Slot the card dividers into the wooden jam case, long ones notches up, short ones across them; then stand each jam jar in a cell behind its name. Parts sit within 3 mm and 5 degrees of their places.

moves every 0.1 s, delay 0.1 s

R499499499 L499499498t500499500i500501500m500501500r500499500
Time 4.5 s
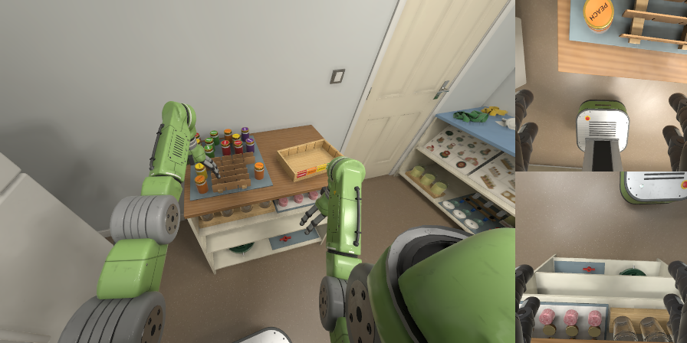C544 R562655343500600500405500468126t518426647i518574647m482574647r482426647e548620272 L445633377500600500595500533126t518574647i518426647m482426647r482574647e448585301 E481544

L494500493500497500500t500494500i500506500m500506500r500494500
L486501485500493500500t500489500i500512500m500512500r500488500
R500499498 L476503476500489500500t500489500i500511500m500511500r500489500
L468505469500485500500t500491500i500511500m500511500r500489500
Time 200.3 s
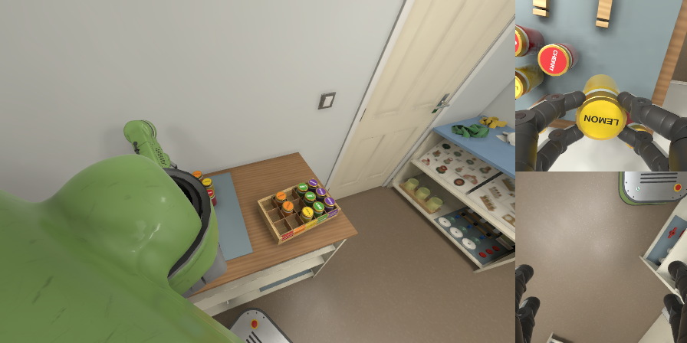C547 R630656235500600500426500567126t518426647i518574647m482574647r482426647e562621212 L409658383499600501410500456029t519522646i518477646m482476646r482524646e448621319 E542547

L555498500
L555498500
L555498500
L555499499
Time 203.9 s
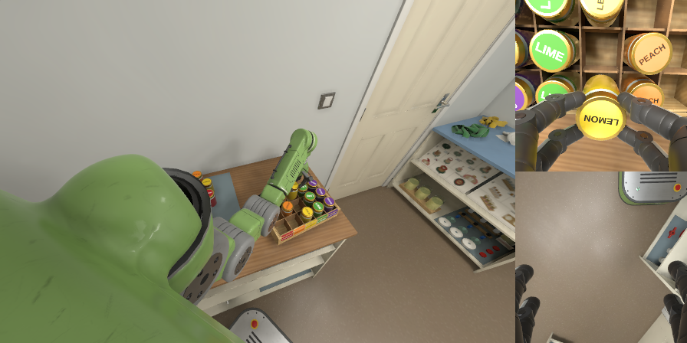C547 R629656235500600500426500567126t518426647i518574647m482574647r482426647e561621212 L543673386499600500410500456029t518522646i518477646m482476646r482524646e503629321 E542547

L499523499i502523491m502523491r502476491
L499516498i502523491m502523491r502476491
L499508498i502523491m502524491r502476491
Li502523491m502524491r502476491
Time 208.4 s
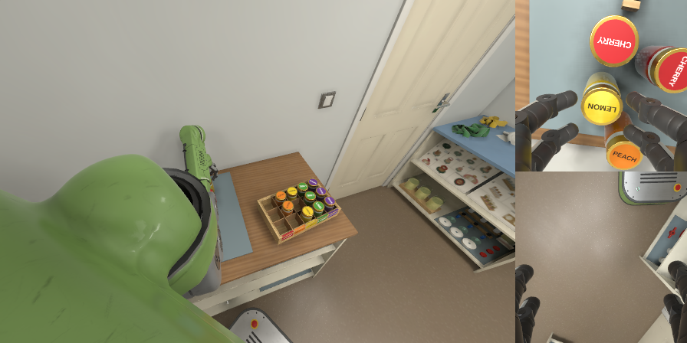C547 R629655235500600500426500567126t518426647i518574647m482574647r482426647e561620213 L439678401500600500410500456046t519531647i518469646m482469646r482531646e459629328 E542547

L500513499t500495500m500504500
L500508499t500495500i500505500m500504500r500495500
L500503499t500495500i500504500m500504500r500495500
L500500499t500498500i500504500m500504500r500495500
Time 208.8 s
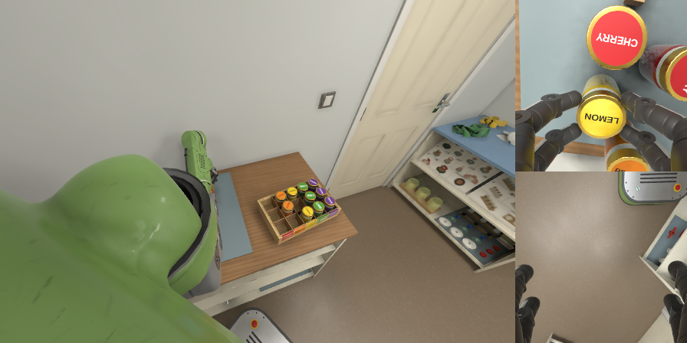C547 R629655235500600500426500567126t518426647i518574647m482574647r482426647e561620212 L438683401500600500410500456035t519525647i518474646m482474646r482526647e459630327 E542547

Lt500501500i500499500m500501500r500501500
Lt500493498i500509498m500508498r500491498
Lt500486496i500518494m500517495r500482494
L500498499i500518494m500517495r500481494
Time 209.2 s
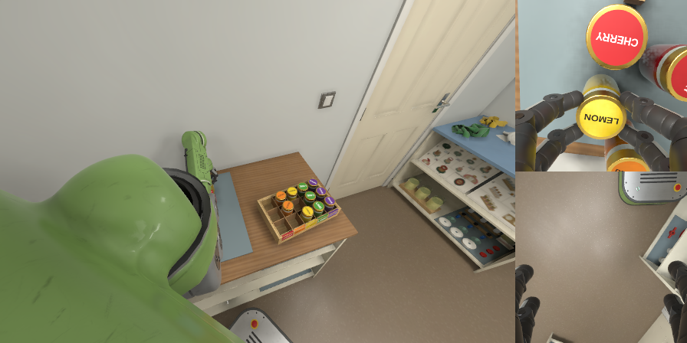C547 R629655235500600500426500567126t518426647i518574647m482574647r482426647e561620213 L438683401500600500410500456031t519523646i518476646m482476646r482524646e459630327 E542547

L500495499r500483494
L500484499t499488496
L500469499t499487495i500520493m500518494r500481493
L500456498t499485494i500522492m500521492r500479492
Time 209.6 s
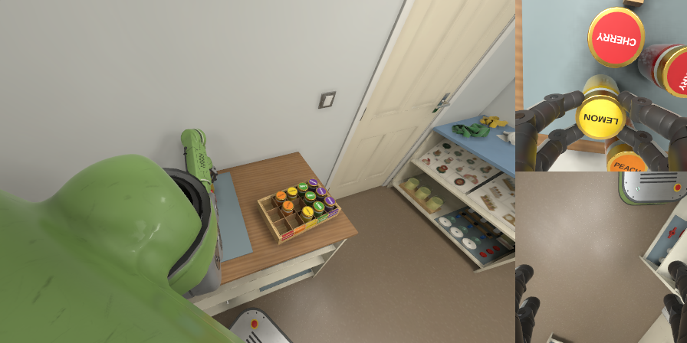C547 R629655235500600500426500567126t518426647i518574647m482574647r482426647e561620212 L439677401500600500410500456031t519523646i518476646m482476646r482523646e459629327 E542547

L502448498t500483494i500524491m500523491r500476491
L511448496r500477491
L523453493
L537469489t499484494
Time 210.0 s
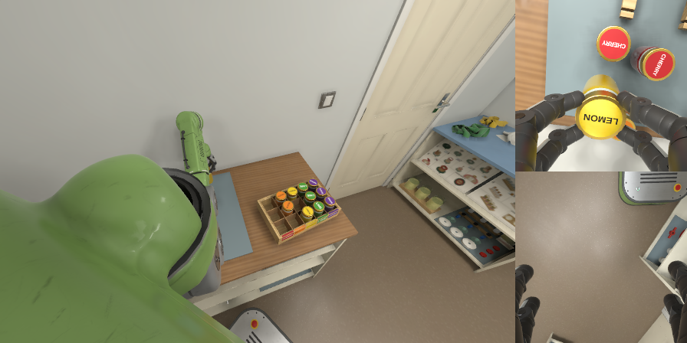C547 R630655235500600500426500567126t518426647i518574647m482574647r482426647e562620212 L443657400500600501410500456030t519522646i518476646m482476646r482523646e461621329 E542547

L547484487
L552495485
L553497485
L553499484
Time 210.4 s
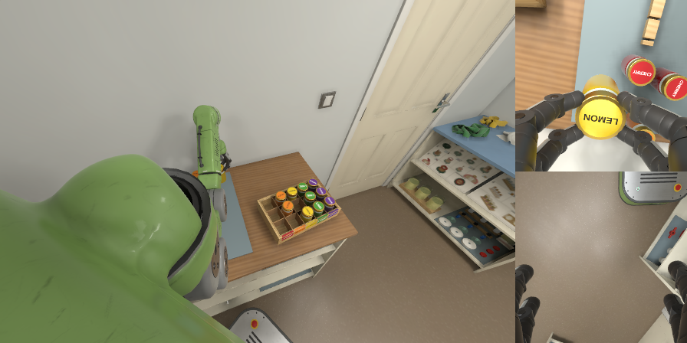C547 R629655235500600500426500567126t518426647i518574647m482574647r482426647e561620212 L464653395499600501410500456030t519522646i518476646m482476646r482523646e470619323 E542547

L553499485
L552499485
L552498485
L552498484
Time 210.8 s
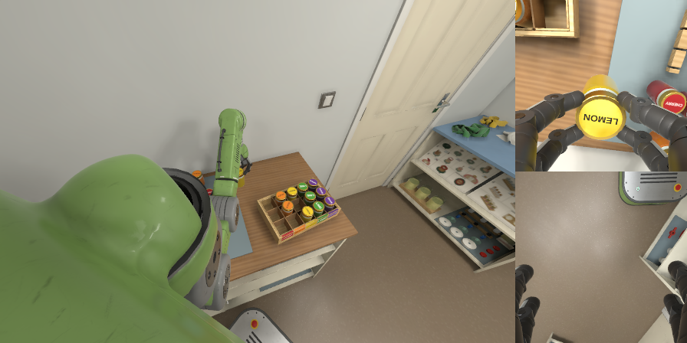C547 R629655235500600500426500567126t518426647i518574647m482574647r482426647e561620212 L486653389499600501410500456030t519522646i518476646m482476646r482523646e479619317 E542547

L553499485
L552499485
L551498485
L551498485
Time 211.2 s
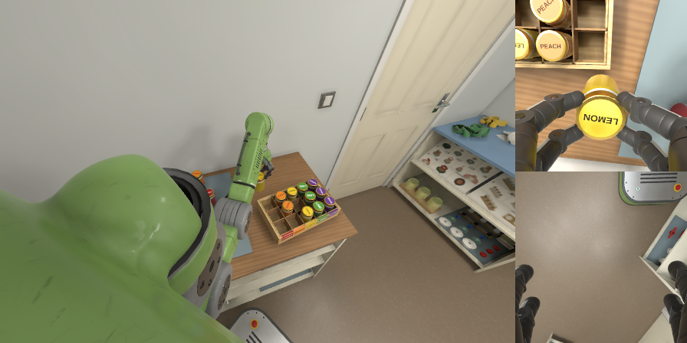C547 R629655235500600500426500567126t518426647i518574647m482574647r482426647e561620212 L508653383499600501410499456030t519522646i518476646m482476646r482523646e487618314 E542547

L551499485
L551499485
L552498485
L552499485
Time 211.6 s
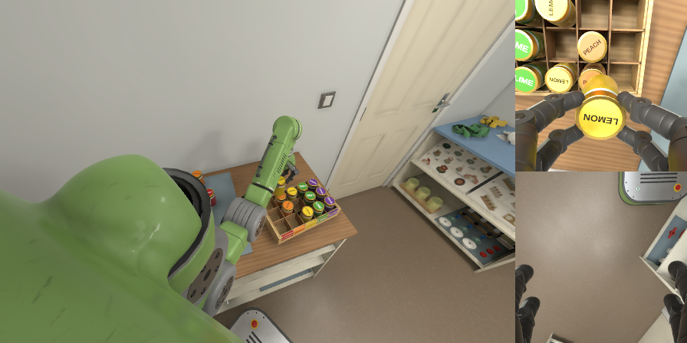C547 R629655235500600500426500567126t518426647i518574647m482574647r482426647e561620212 L531653377499600500410499456030t519522646i518476646m482476646r482523646e496618314 E542547

L549501486
L539506489
L526510492
L512507495
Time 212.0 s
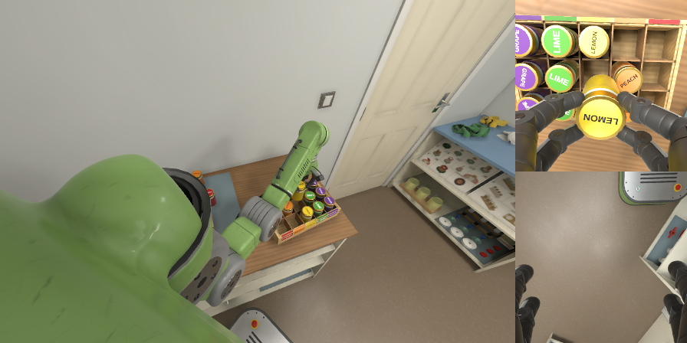C547 R629655235500600500426500567126t518426647i518574647m482574647r482426647e560620212 L548656373499600500410499456030t519522646i518476646m482476646r482523646e504621315 E542547

L502501498
hold
L498499499500500499500
hold
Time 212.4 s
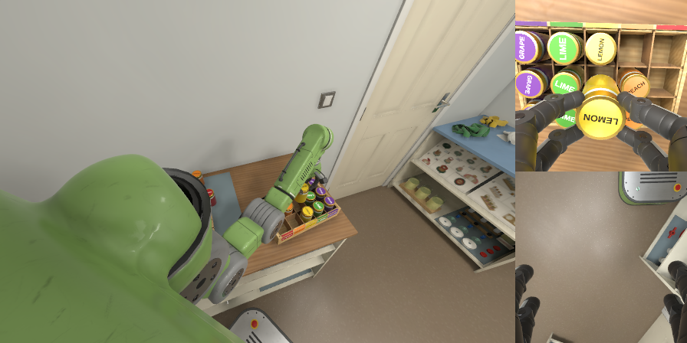C547 R629655235500600500426500567126t518426647i518574647m482574647r482426647e561620212 L549657372500600500410500456030t519522646i518476646m482476646r482523646e505622315 E542547

hold
hold
hold
hold
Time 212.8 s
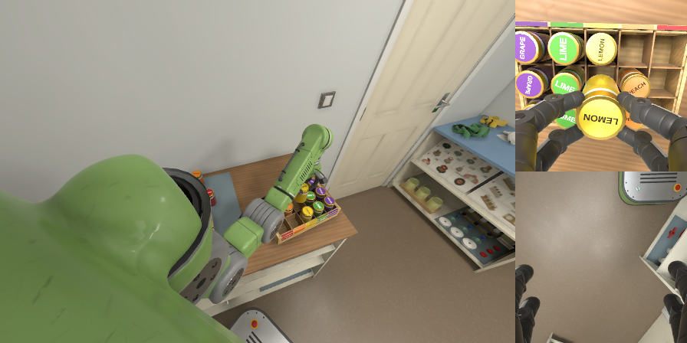C547 R629655235500600500426500567126t518426647i518574647m482574647r482426647e560620212 L549657372500600500410500456030t519522646i518476646m482476646r482523646e505622315 E542547

L498498500
hold
hold
Le496481494
Le496481494
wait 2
L499507498
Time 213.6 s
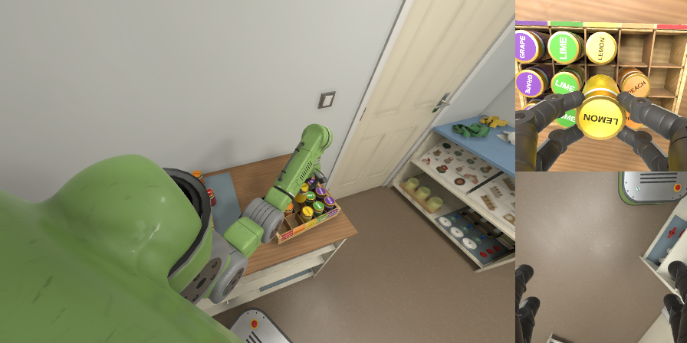C547 R629655235500600500426500567126t518426647i518574647m482574647r482426647e561620212 L549657373500600500410500456030t519522646i518476646m482476646r482523646e505622315 E542547

L499516497e498510496
L499524497e497510495
L499527498e497510494
L499526499
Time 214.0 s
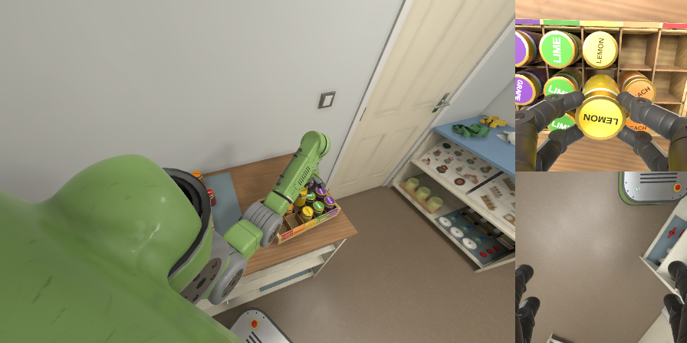C547 R629655235500600500426500567126t518426647i518574647m482574647r482426647e561620212 L549666372500600500410500456030t519522646i518476646m482476646r482523646e504626313 E542547

L499524499
L499524499
L499525499
L499520499
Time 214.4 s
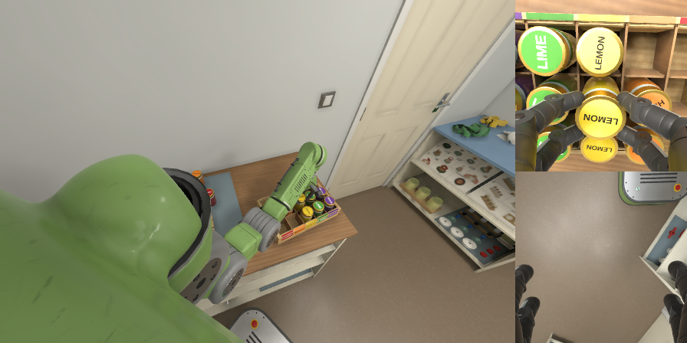C547 R629655235500600500426500567126t518426647i518574647m482574647r482426647e561620212 L549678372500600500410500456030t519522646i518476646m482476646r482523646e503631312 E542547

L499512499
L499505499
L499501499t499488496i500519493m500518494r501483494
Lt500496499i500507499m500506499r500494499
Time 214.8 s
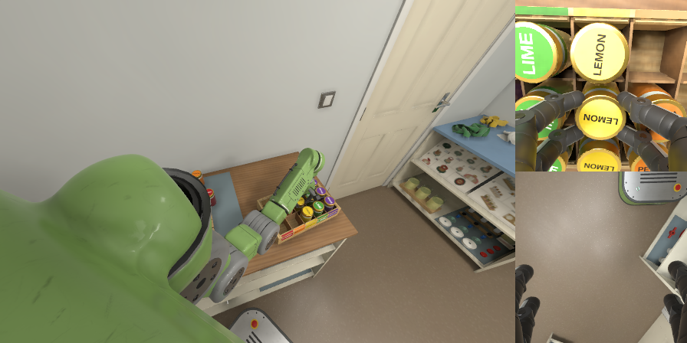C547 R629655235500600500426500567126t518426647i518574647m482574647r482426647e561620212 L549681372500600500410500456030t519523646i518476646m482476646r482523646e502632311 E542547

Lt500501500i500499500m500499500r500501500
Lt500501500i500499500m500499500r500501500
Lt500501500i500499500m500499500r500501500
Lt500502500i500498500m500498500r500502500
hold
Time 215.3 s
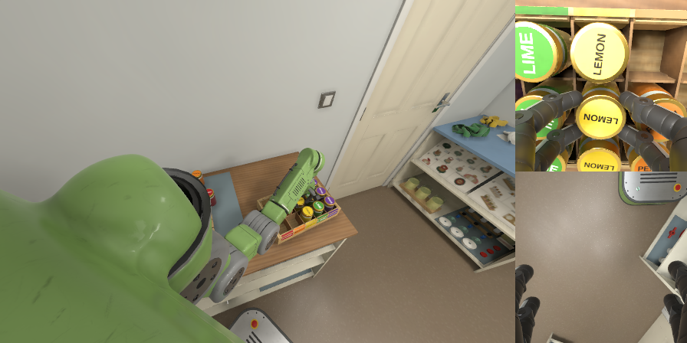C547 R629655235500600500426500567126t518426647i518574647m482574647r482426647e561620213 L549681372500600500410500456035t519525647i518474647m482474646r482525646e502632311 E542547

Lr500502500
hold
Lm500501500r500502500
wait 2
Lr500502500
L499492499
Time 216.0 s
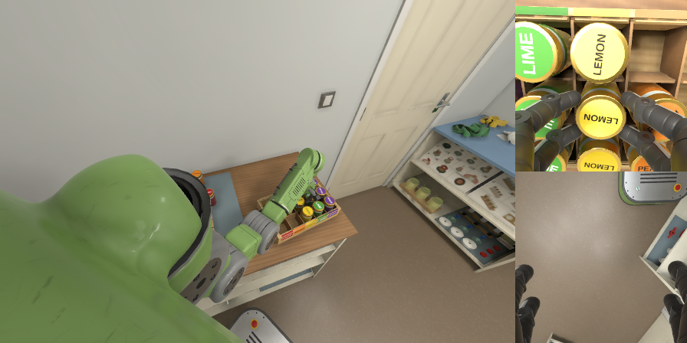C547 R629655235500600500426500567126t518426647i518574647m482574647r482426647e561620213 L549681372500600500410500456038t519526647i518473647m482473646r482526646e502632312 E542547

L499479499
L489473503t500504500i500497500m500497500r500505500
L470479509501500500500t500505500i500496500m500496500r500504500
L456488514t499504500m500496500
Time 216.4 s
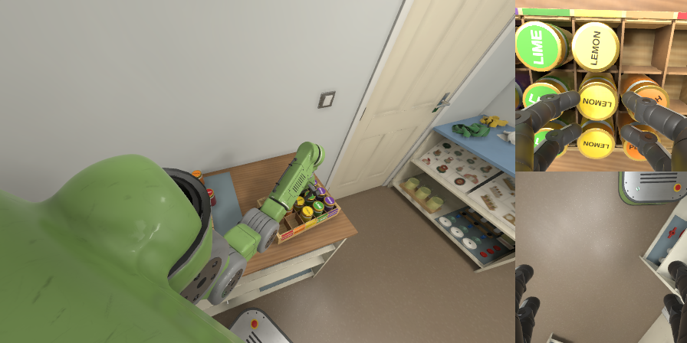C547 R629655235500600500426500567126t518426647i518574647m482574647r482426647e560620213 L543673374500600501410501456043t519529647i518470647m482471646r482530646e500630312 E542547

L449494516
L448498517500500501500
L448501517501500501500
L448501517501500502500
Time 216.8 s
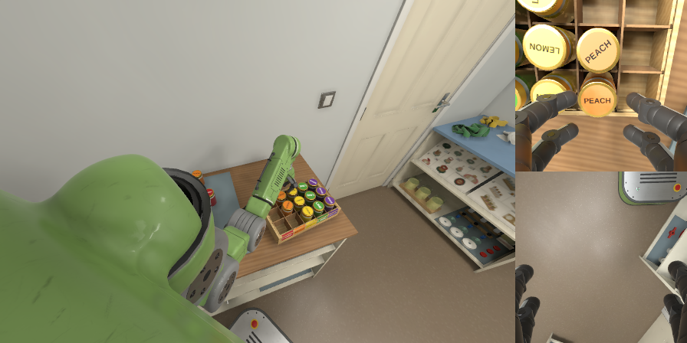C547 R629655235500600500426500567126t518426647i518574647m482574647r482426647e561620213 L522672381500600502410501456046t518531647i518469647m482469646r482531646e491631312 E542547

L449501517
L448501516501500501500
L448501516
L449501516502500501500
